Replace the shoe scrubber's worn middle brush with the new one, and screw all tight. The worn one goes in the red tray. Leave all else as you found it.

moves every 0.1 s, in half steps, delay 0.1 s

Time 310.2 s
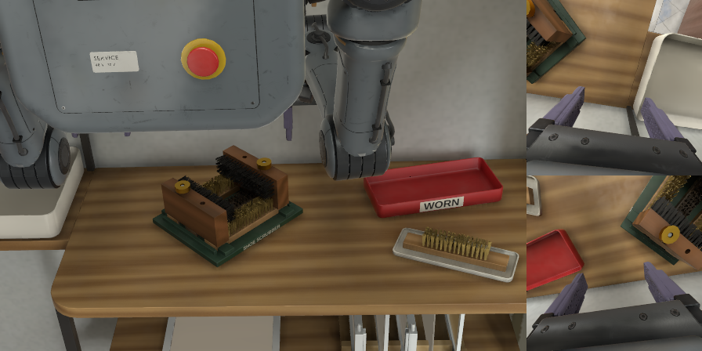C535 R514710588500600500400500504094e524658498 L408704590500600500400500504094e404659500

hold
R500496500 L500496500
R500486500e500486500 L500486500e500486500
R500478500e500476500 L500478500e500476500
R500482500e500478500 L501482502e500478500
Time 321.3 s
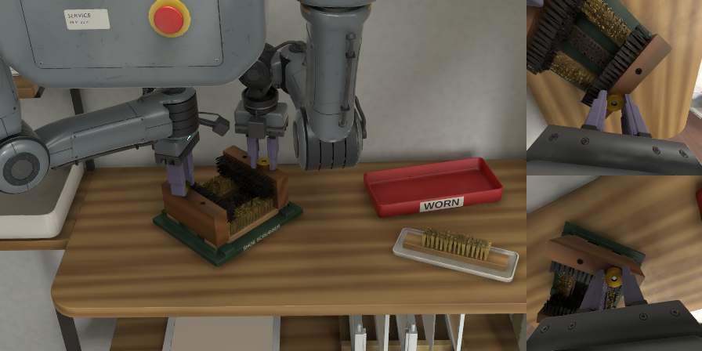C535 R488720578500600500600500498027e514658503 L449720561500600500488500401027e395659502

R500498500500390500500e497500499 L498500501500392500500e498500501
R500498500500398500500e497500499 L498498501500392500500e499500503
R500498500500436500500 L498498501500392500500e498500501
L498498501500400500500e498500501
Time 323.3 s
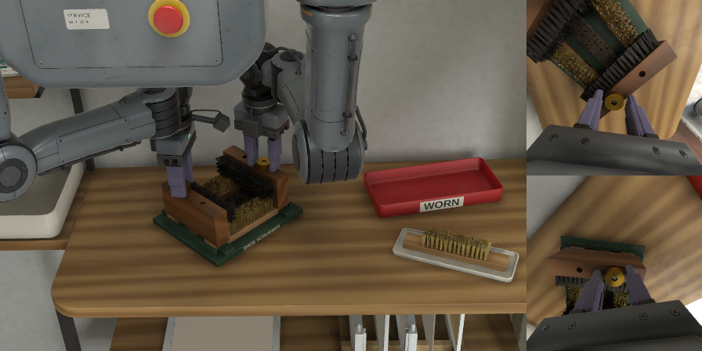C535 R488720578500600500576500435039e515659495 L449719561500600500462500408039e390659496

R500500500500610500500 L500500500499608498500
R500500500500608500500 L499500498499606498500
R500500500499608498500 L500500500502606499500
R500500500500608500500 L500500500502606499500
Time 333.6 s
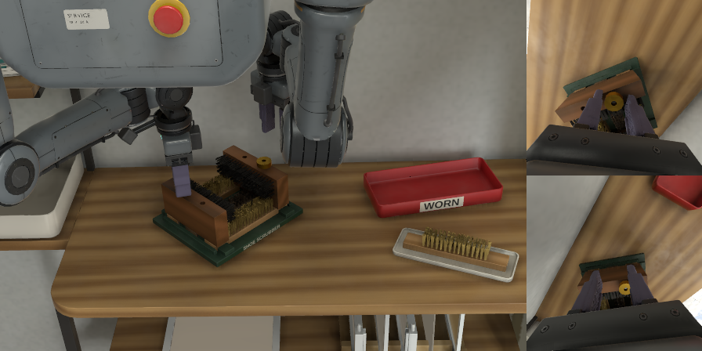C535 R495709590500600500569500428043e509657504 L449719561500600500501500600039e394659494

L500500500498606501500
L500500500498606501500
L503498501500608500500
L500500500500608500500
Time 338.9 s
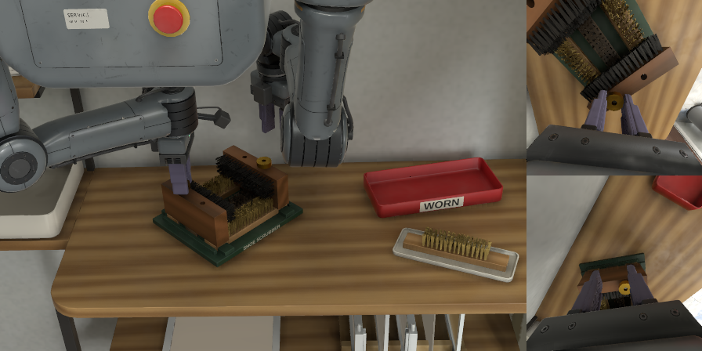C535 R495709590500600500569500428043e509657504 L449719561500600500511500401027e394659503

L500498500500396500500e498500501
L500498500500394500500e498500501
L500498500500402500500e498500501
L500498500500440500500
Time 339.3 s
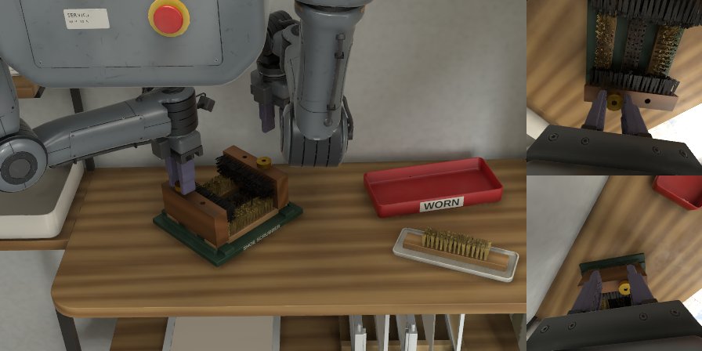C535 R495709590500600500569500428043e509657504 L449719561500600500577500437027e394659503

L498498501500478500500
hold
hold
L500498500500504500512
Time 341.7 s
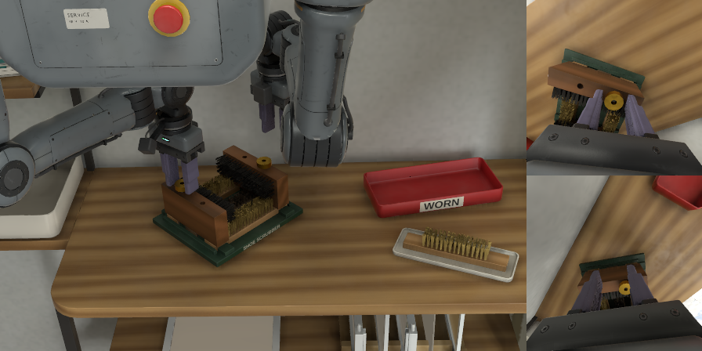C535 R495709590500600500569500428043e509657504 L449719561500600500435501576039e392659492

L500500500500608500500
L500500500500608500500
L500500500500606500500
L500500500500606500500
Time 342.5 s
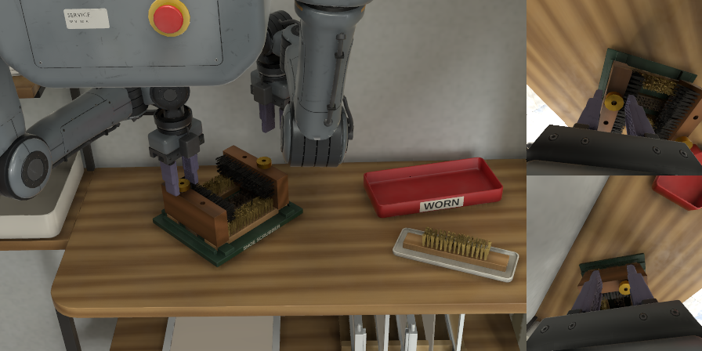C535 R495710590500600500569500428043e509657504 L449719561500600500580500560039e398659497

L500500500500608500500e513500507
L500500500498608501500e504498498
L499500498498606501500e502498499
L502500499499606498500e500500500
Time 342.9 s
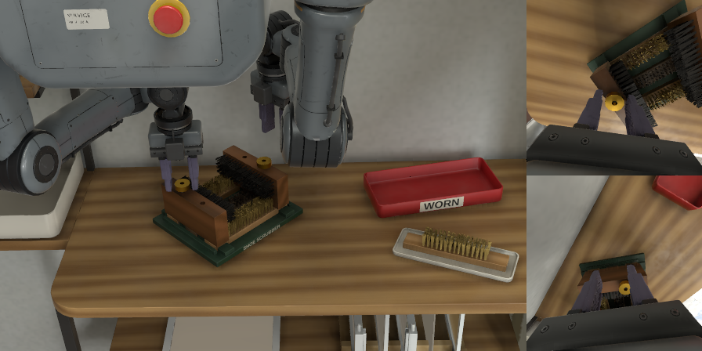C535 R495710590500600500569500428043e509657504 L449719561500600499599500483039e400659498

L500500500501608497500e499502498
L498500501500608500500e500502500
L500500500500600500500
L502500499500562500500e501500502
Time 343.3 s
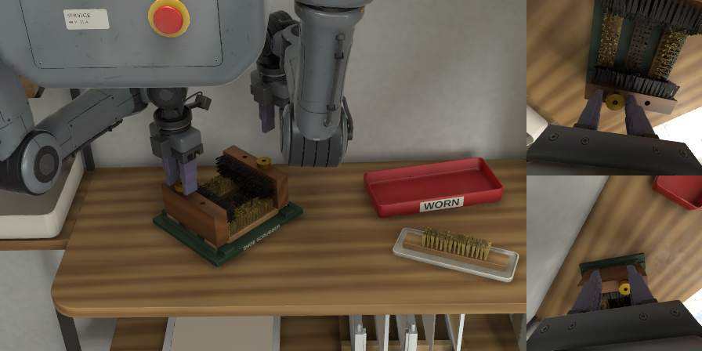C535 R495709590500600500569500428043e509657504 L449719561500600499557499418039e401659498

L500500500500522500500
hold
hold
L501500502500500500461
hold
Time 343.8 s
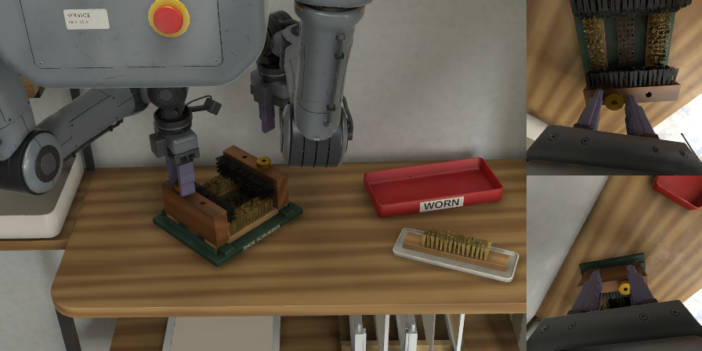C535 R495709590500600500569500428043e509657504 L449719561500600499549499413039e401659498

hold
hold
hold
hold
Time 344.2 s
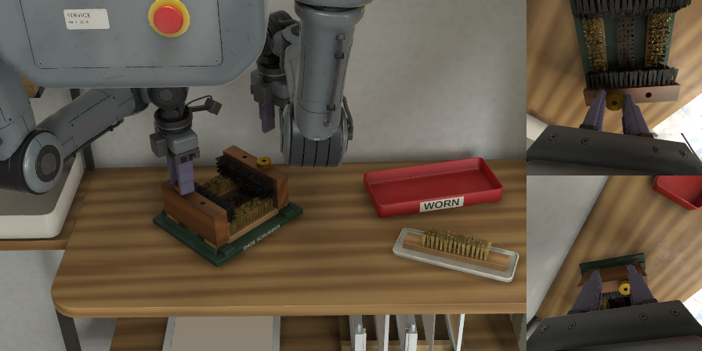C535 R495710590500600500569500428043e509657504 L449719561500600499549499413029e401659498

L500500500500492500500
L500500500500456500500
L500498500500416500500
L500498500500398500500
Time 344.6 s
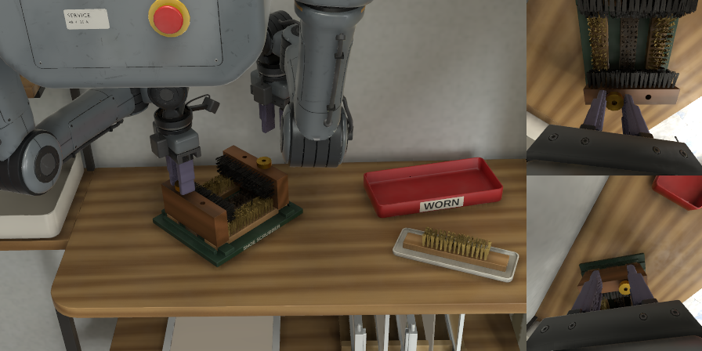C535 R495710590500600500569500428043e509657504 L449719561500600499567499426029e399659496

L500498500501396502500
L500498500501396502500
L500498500500396500500
L500498500500396500500
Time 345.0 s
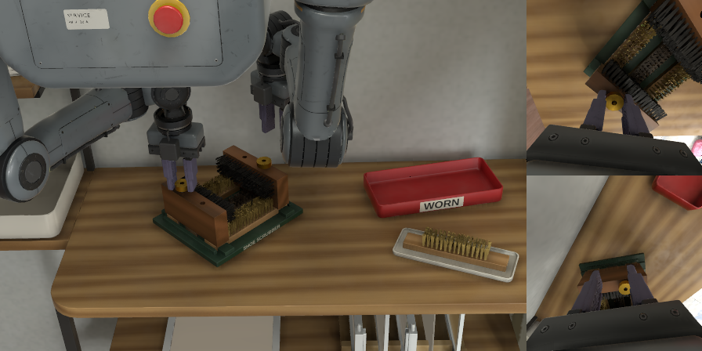C535 R495710590500600500569500428043e509657504 L449719561500600500599499486029e396659494

L500498500499396503500
L500498500498396501500
L500498500500396500500
L500498500500396500500
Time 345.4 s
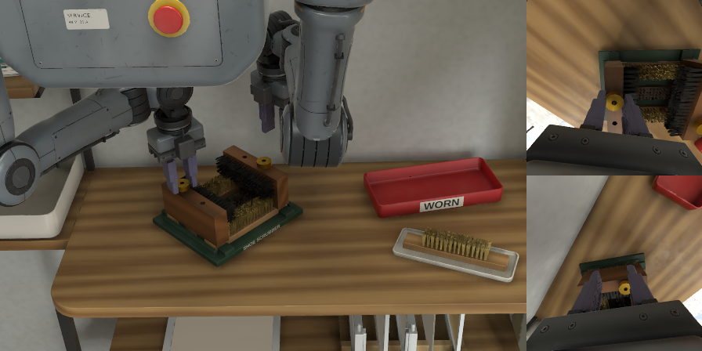C535 R495709590500600500569500428043e509657504 L449719561500600500573500568029e392659492

L500498500498396501500
L500498500498396501500
L500498500500396500500
L500498500500396500500
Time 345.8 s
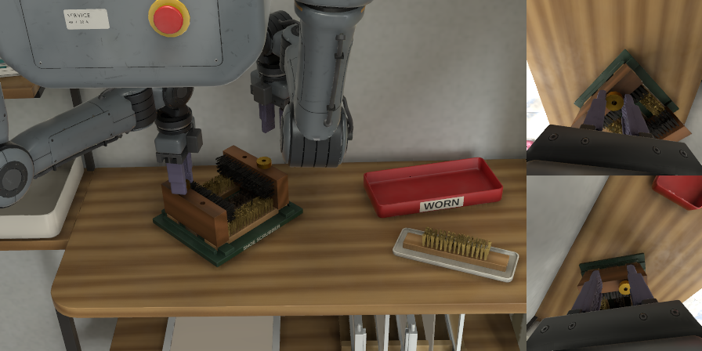C535 R495709590500600500569500428043e509657504 L449719561500600500512500599029e390659492

L500498500498396501500
L500498500498396501500
L500498500500396500500
L500498500500396500500
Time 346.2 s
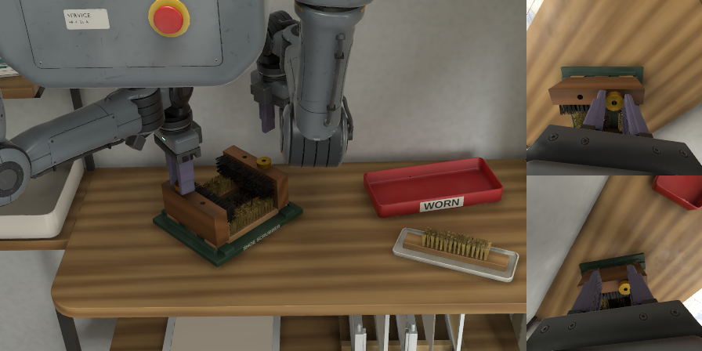C535 R495709590500600500569500428043e509657504 L449719561500600500438500578029e389659494

L500498500500394500500
L500498500500396500500
L498498501500396500500
L498498501500396500500e510500524
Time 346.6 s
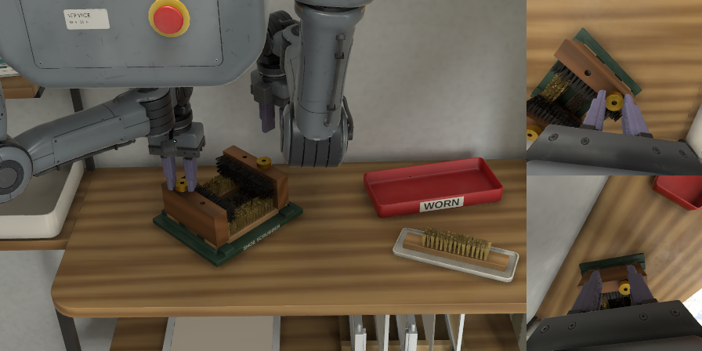C535 R495709590500600500569500428043e509657504 L449719561500600500400500501029e390659497

L498498501500396500500
L498498501500396500500
L498498501500396500500
L498498501500396500500
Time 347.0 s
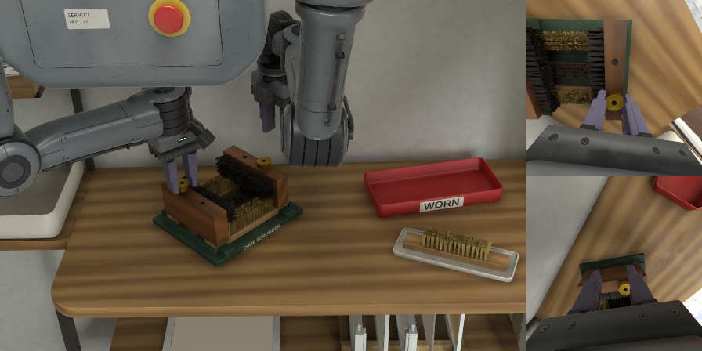C535 R495709590500600500569500428043e509657504 L449718561500600500430500429029e393659502

L500500500500396500500e505500511
R500500500 L500500500500396500500e498500505
L498500501500396500500e496500502
L500500500500396500500e498500501
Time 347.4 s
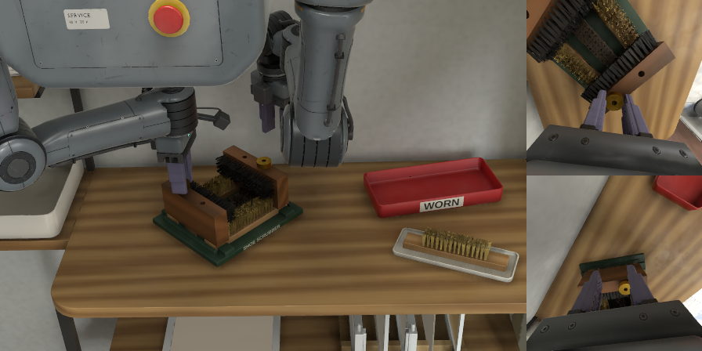C535 R495710590500600500569500428043e509657504 L449718561500600500491500400029e393659504

L500500500500396500500e497498499
L500500500500396500500e500498500
L500498500500402500500e497498499
L500496500500440500500
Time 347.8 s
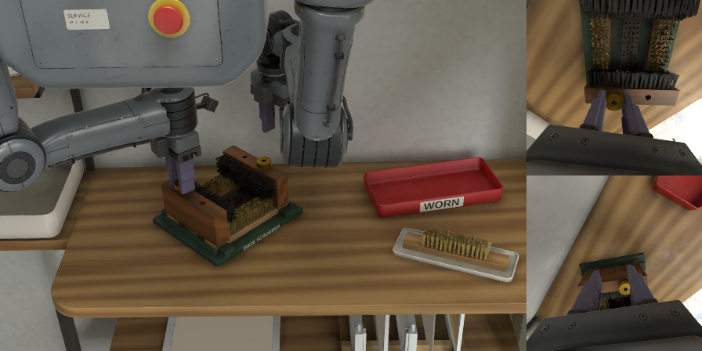C535 R495709590500600500569500428043e509657504 L449718561500600500571500430029e393659503

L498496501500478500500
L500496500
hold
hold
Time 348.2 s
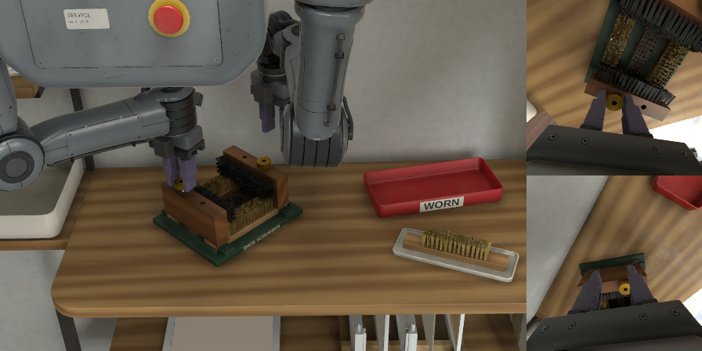C535 R495709590500600500569500428043e509657504 L449718561500600500583500444029e392659504

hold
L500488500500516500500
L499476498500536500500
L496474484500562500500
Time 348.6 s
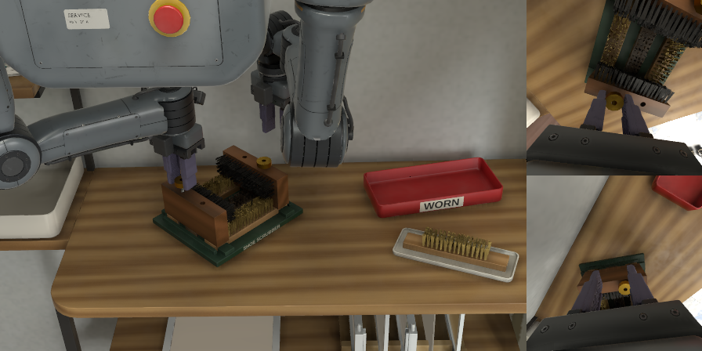C535 R495709590500600500569500428043e509657504 L449716561500600500578500437029e391658505

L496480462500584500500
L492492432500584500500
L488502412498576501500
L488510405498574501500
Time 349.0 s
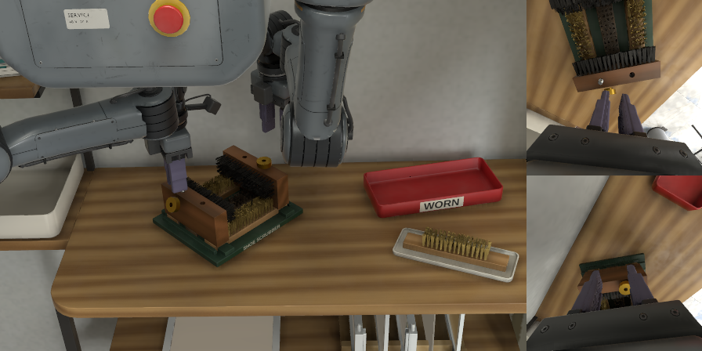C535 R495709590500600500569500428043e509657504 L447713548500600500524500403004e378657501

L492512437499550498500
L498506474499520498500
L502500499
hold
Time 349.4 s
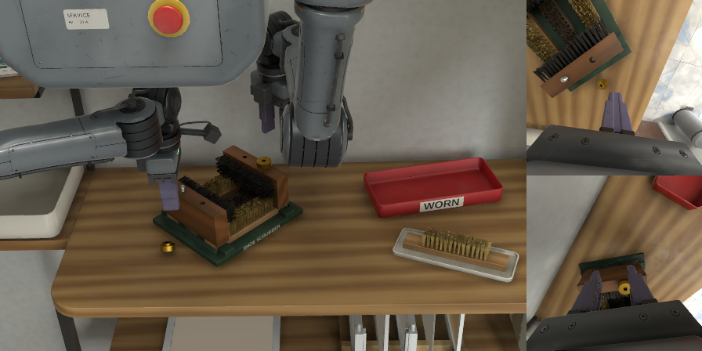C535 R495710590500600500569500428043e509657504 L446714539500600500500500400000e374656495

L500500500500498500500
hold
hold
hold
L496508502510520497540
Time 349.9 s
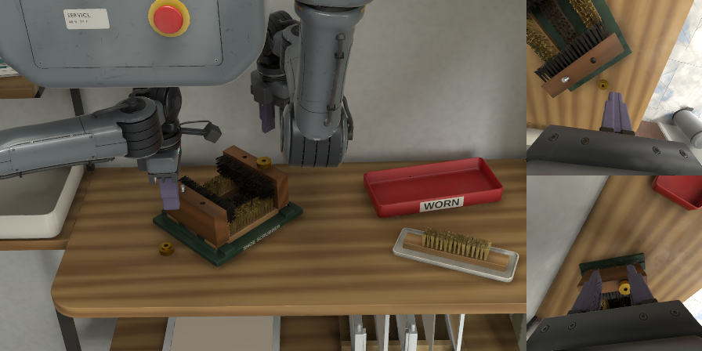C535 R495709590500600500569500428043e509657504 L446714539500600500501500400000e374656495

L495516503520542494540
L491522500528558497540
L490524503535566498540
L490524507537568501532
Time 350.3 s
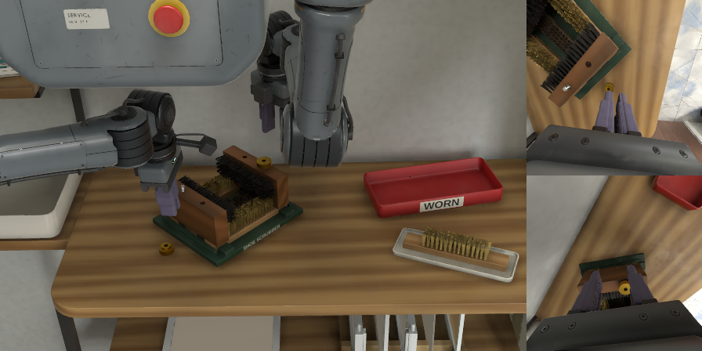C535 R495710590500600500569500428043e509657504 L445718540505599515468516407023e367654487

L491524505539566505500
L489524505540564509500
L488524504540564513500
L490522503540562518500
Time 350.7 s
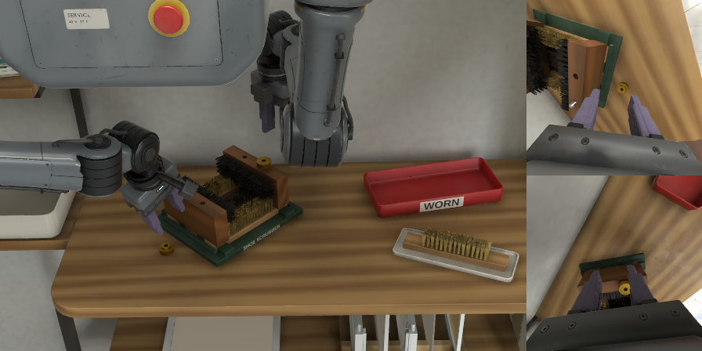C535 R495709591500600500569500428043e509657504 L443723541514591539427536442048e356649494

L490522503542560521500
L491522505546556524500
L488522504547554526500
L490520503547552530500
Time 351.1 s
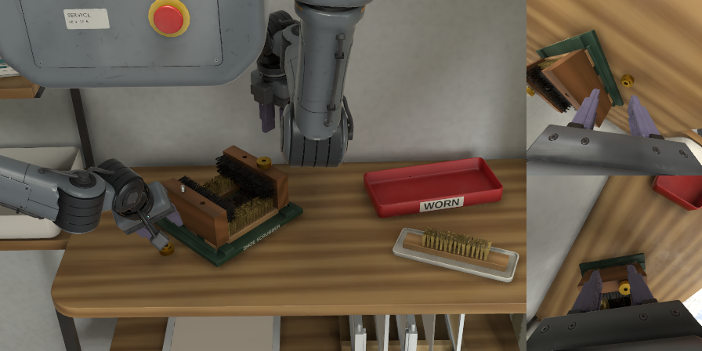C535 R495709590500600500569500428043e509657504 L441728542522577559406533492048e354649498

L489522505547548534500
L496528509542538530500
L499532512533528526500
L502532517519516515500e531514511
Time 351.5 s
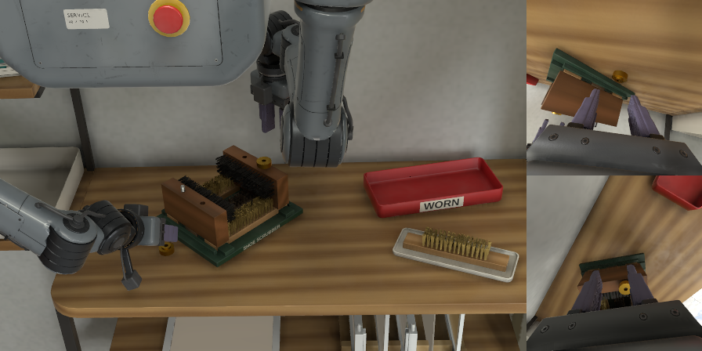C535 R495709590500600500569500428043e509657504 L439733543527563573404509528048e357650498

L506532520
L506530521
L506528515
L504516507
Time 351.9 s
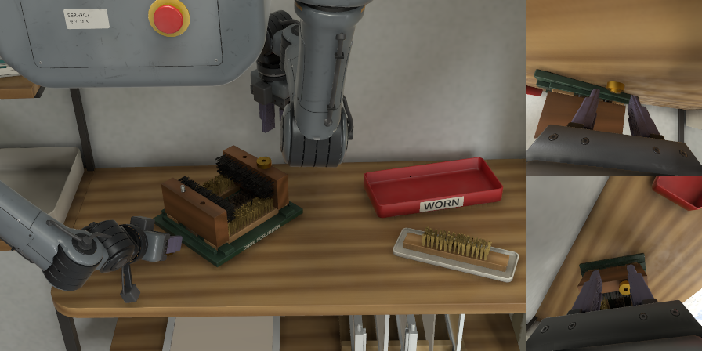C535 R495709591500600500569500428043e509657504 L440741548529558576406500535048e364653500

L501506502
hold
L500500500
L500500500500500500460
L500500500500500500460
L500500500500500500460
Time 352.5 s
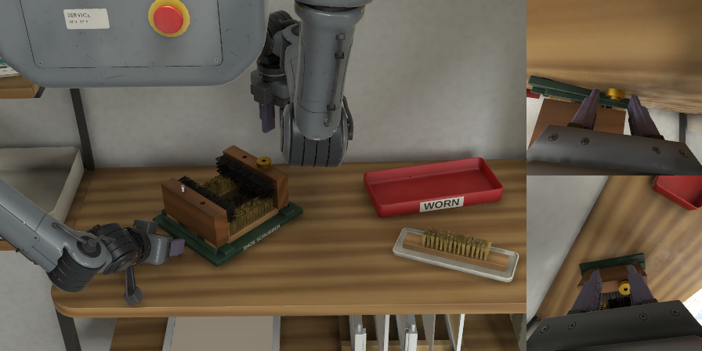C535 R495709590500600500569500428043e509657504 L440742548529558576406500535048e364653500

hold
hold
L500500500500500500462
hold
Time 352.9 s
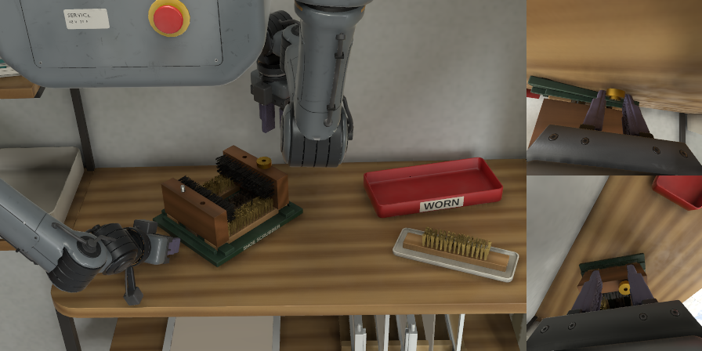C535 R495709590500600500569500428043e509657504 L440742548529558576406500535029e364653500

hold
L500496500
L500478500501500502500
L500460500503504505500
L498464496509518522500
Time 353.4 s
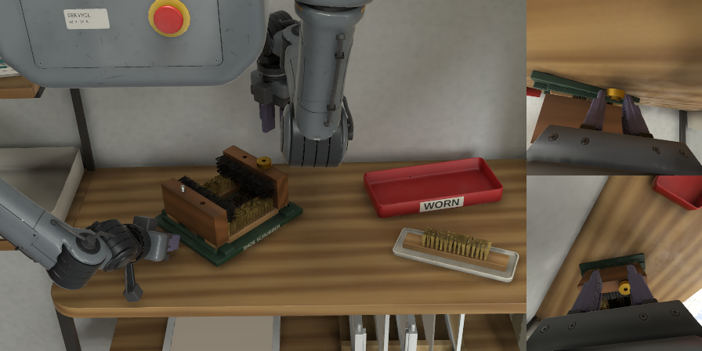C535 R495709590500600500569500428043e509657504 L440738548528558576407498536029e362652501

L497474495519532542500
L498484492525540553500e502500521
L499492489527544558500
L498496492528544560500
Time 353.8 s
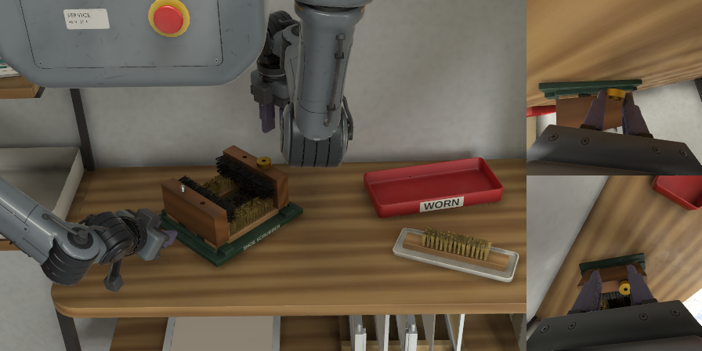C535 R495709590500600500569500428043e509657504 L440734546529556578428459557029e361652505

L497500490526544561500
L497500490527544562500
L497500490527544562500e506502499
L499500489527542562500e503502489
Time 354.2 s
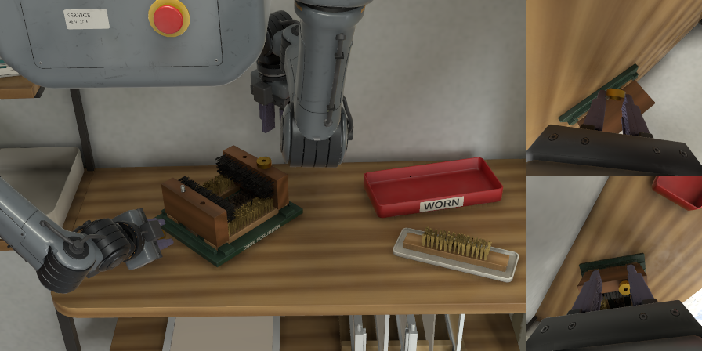C535 R495709591500600500569500428043e509657504 L439733544530554579477424560029e362652506

L499502489527542562500e503502483
L499502489527542562500e500502478
L497500490527542562500e498500474
L496500488527542562500e500500478
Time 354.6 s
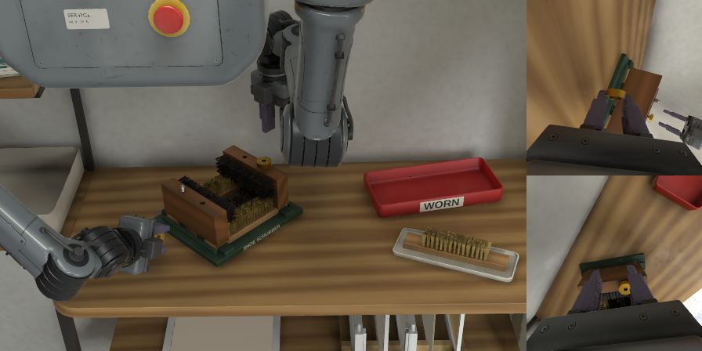C535 R495709590500600500569500428043e509657504 L439734542530551580533415542029e363653501

L497500490528540564500e500500478
L497502490530540563500e502502479
L497502490530540563500e502502481
L497502490528540564500e501500479
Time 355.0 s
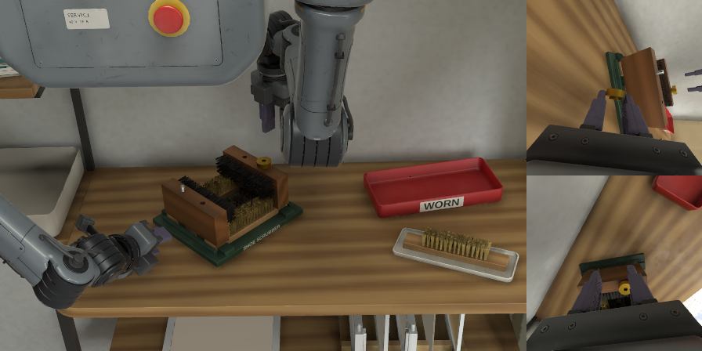C535 R495709590500600500569500428043e509657504 L438734540531549582573433512029e363653498

L497504490528538564500e503500485
L496506488528538564500e507502483
L497510490527536562500e510504488
L498518492521528550500e517506494
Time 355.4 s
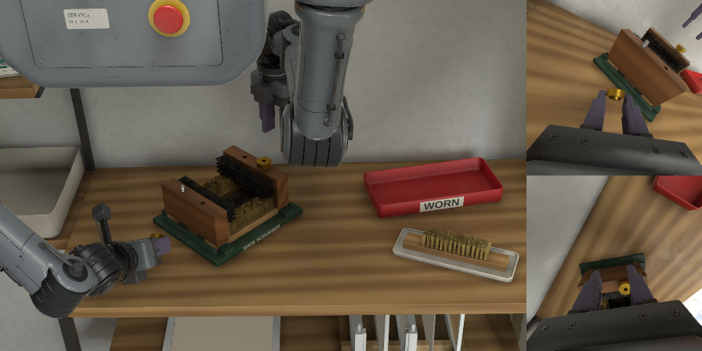C535 R495709590500600500569500428043e509657504 L438735538532547583594476477029e364653494

L500522496516520535500
L501526497509510518500
L499526498
L500516500
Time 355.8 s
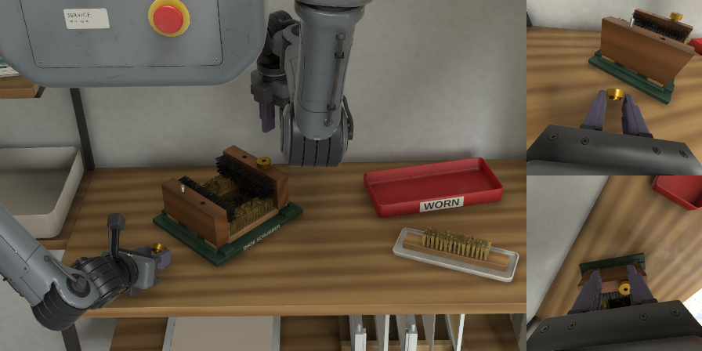C535 R495709590500600500569500428043e509657504 L438741537532545583593500464029e369655492

hold
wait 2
L500500500500500500526
hold
hold
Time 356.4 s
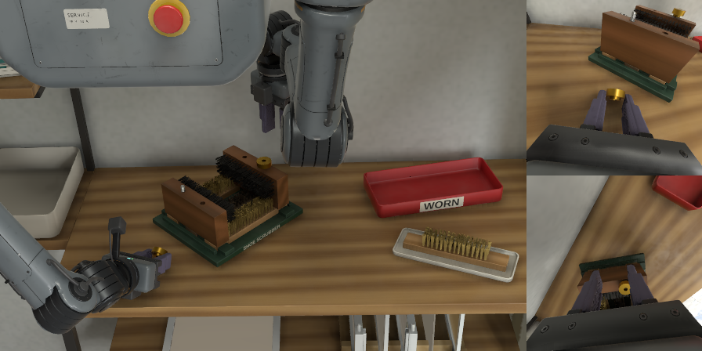C535 R495709590500600500569500428043e509657504 L437742537532545583593500464029e370655492

hold
hold
hold
hold
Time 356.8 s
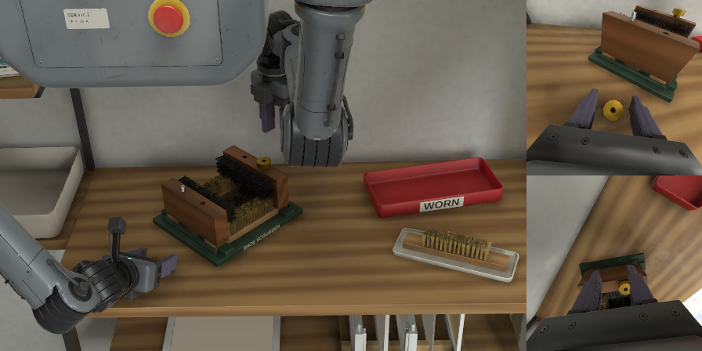C535 R495709590500600500569500428043e509657504 L437742537532545583593500464055e370655492

hold
L499498498
L495482491
L494464485497500499500
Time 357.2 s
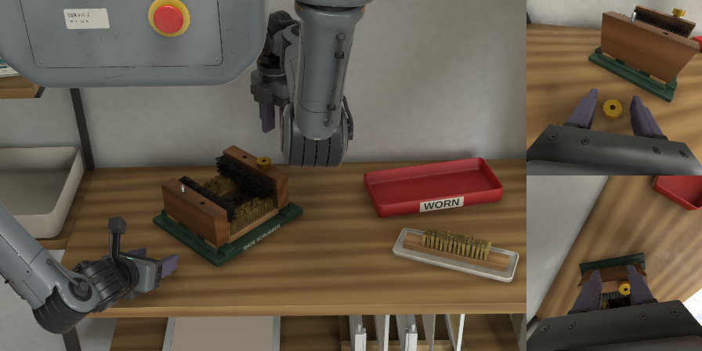C535 R495709590500600500569500428043e509657504 L437741537532545583593500464055e370655492

L494460483489494492500
L495464489477486482500
L498474496465474471500
L501484502452464464500
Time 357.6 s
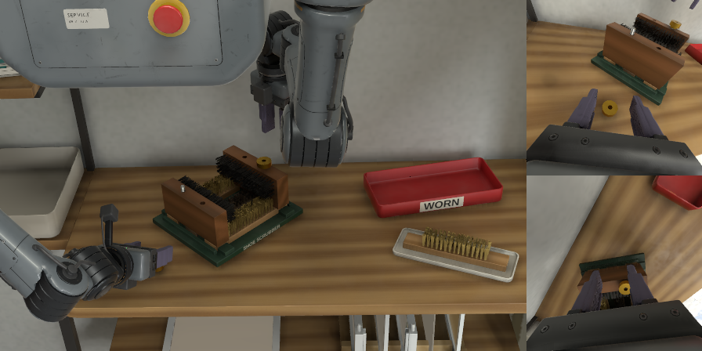C535 R495710590500600500569500428043e509657504 L436734533531551581595491470055e361652493

L503492505449458461500e464484514
L501494506450454463500
L501496506450450467500
L502496504450448472500
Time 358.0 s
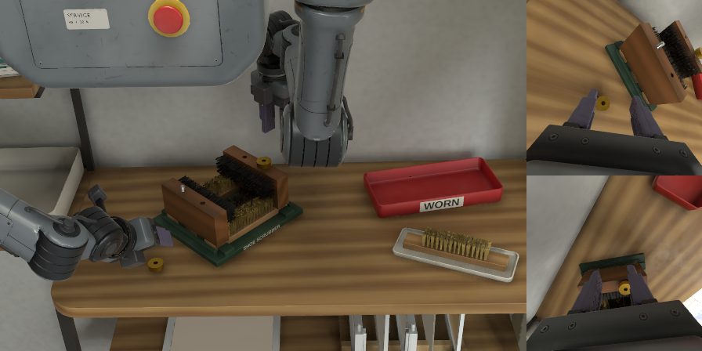C535 R495709591500600500569500428043e509657504 L436731535524573564589457515055e352648495

L503496505452444473500
L503496505454442476500
L502494504454440481500
L502492504456436484500
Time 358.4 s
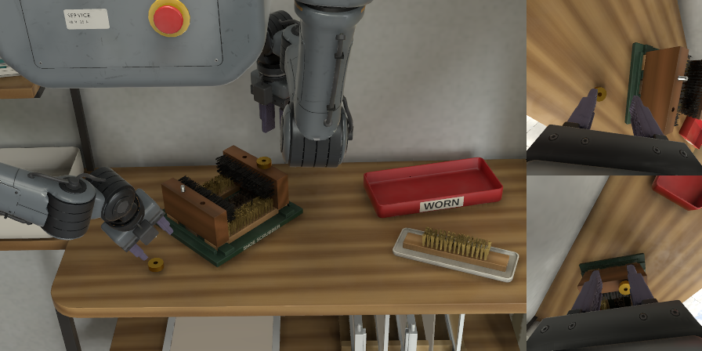C535 R495709590500600500569500428043e509657504 L437730536516589543563457565055e351647493

L502492504459434490500
L504494503459434494500
L504492503461432498500
L502492504463432503500
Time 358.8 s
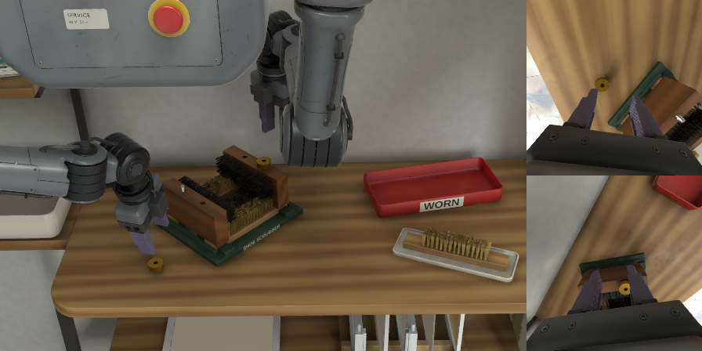C535 R495709590500600500569500428043e509657504 L437729536508597522525476594055e357649484

L500494504471444504500
L500494504479458504500
L498496501488478504500
hold
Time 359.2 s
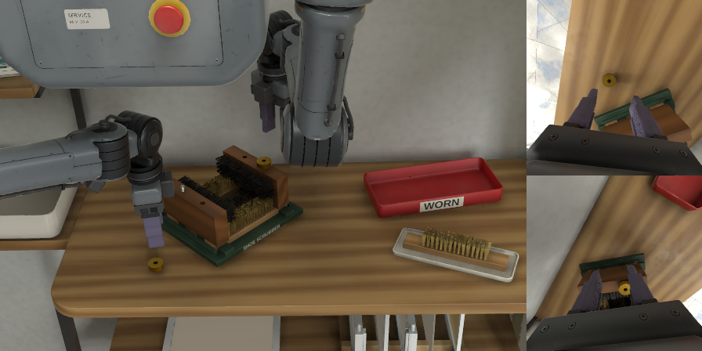C535 R495709590500600500569500428043e509657504 L438727537501600500482500598055e374654476

L501500502501498502500
hold
hold
L500484500500474500515
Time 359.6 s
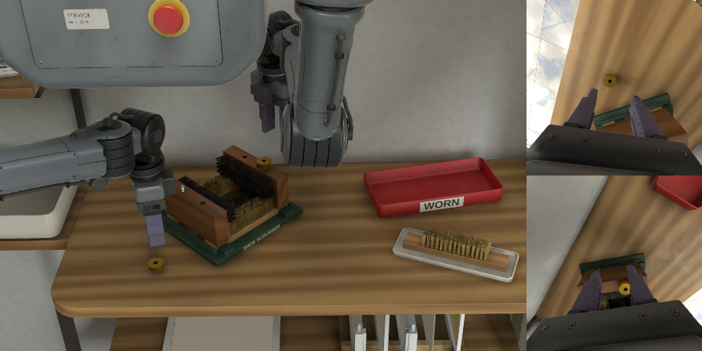C535 R495709590500600500569500428043e509657504 L438727537500600500480500598055e374654477

L501468502500446500500
L503462505500426500500
L507462510500416500500
L514466513500412500500
